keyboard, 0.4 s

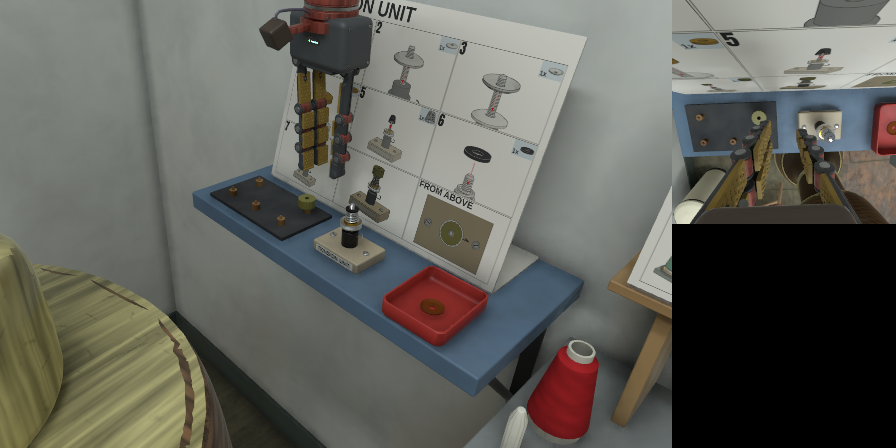R 1 298 665, 0 100 0, 71 0 -71, 32. Base. Camera 409, 2 51 86, 100 -5 0

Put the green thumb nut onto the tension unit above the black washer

> a20 f44 w31
